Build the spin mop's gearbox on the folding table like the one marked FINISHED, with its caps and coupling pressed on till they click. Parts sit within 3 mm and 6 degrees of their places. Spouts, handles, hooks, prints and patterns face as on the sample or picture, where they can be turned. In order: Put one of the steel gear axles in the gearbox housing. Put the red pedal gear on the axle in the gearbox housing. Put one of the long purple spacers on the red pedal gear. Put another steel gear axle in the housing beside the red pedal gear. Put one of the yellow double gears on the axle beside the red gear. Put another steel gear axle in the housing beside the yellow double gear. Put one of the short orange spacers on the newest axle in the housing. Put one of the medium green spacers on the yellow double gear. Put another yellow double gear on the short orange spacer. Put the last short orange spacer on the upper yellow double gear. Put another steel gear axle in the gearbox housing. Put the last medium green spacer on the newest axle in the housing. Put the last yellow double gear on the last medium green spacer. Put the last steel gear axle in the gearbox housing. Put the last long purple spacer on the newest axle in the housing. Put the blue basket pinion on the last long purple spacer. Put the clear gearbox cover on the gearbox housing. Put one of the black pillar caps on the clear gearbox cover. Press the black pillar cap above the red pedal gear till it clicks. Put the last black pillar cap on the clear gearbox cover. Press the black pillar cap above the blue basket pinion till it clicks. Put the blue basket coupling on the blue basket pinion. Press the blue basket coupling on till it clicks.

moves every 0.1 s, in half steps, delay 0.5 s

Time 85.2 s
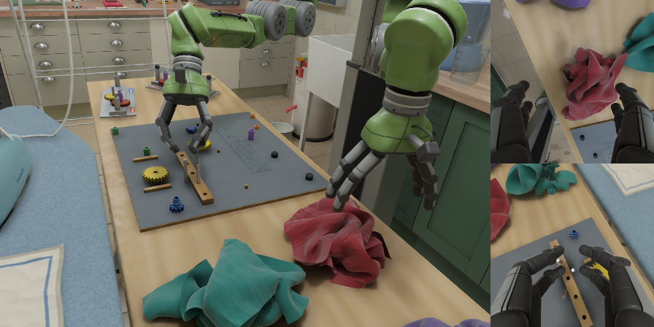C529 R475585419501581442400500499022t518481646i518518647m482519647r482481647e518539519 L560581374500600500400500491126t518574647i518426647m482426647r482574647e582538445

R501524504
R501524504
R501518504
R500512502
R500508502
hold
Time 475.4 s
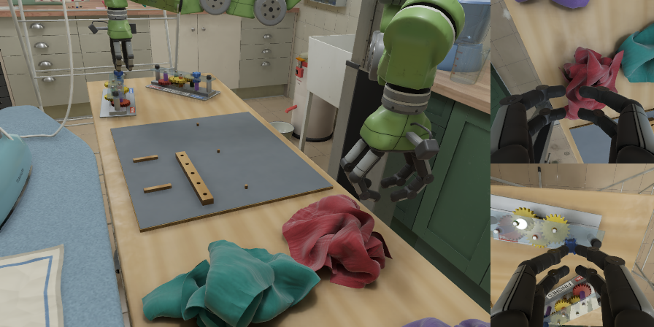C529 R404587562500600500453500589009t518488646i518512647m482513647r482487647e481531567 L560581374500600500400500491017t518516631i518484631m482484630r482516630e582543444

R508534503
R508538503t500498502i500503502
R508538503t500498501i500502501m500498499r500502499
Rt500504499i500495499m500491497r500509497
Rt500507497i500488496m500485494r500515494
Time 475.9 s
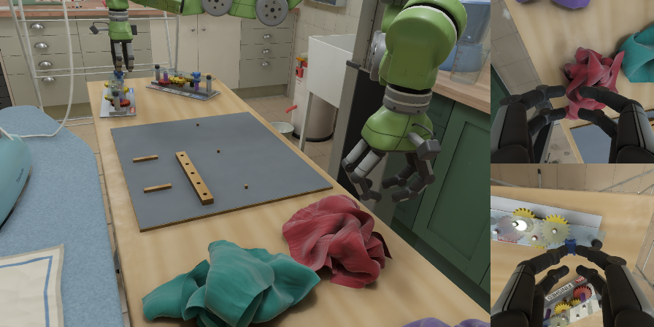C529 R403587562498600499454500589009t518487646i518512645m482514647r482487647e481532567 L560581374500600500400500491017t518516631i518484631m482484630r482516630e582543444

Rt500509497i500486495m500484493r500515493
Rt500502500i500494499m500495498r500505498
Rt500500501i500497500m500499500r500502500
hold
Rm500498499r500502499
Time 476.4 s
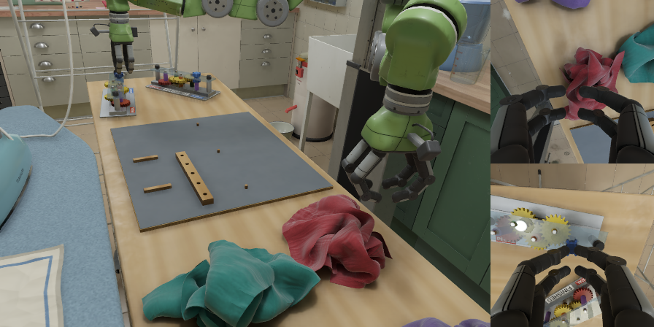C529 R404589562498600499453500588003t518491644i518510644m482507644r482494644e481533567 L560581374500600500400500491017t518516631i518484631m482484630r482516630e582543444

R506522503i500498500m500499499r500502499
R504506503t500499501i500499501m500501500r500500499
R502492502t500498501i500500501r500499500
R502482502500500498500t500490502i500509502m500510502r500490502
R506472503499500504500t500479502i500522502m500523502r500477502
R518462503494500511500t500475502i500527502m500528502r500471502
R532456503491500517500t500482500
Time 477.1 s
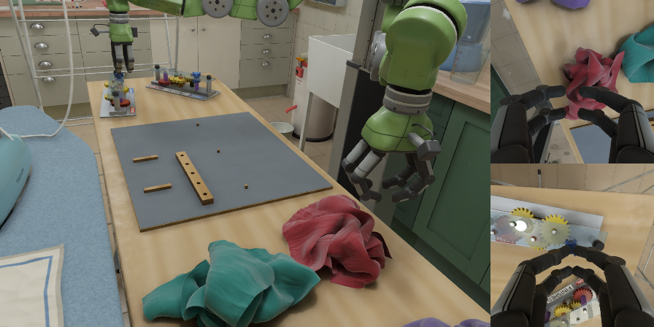C529 R404589562498600499453500589003t518491644i518509644m482507644r482494645e481532567 L560581374500600500400500491017t518516631i518484631m482484630r482516630e582543444

R546454504489500518500i500511500
R554456505491500515500
R550464502501500496500
R542474501510500479500
R533480499515500470500
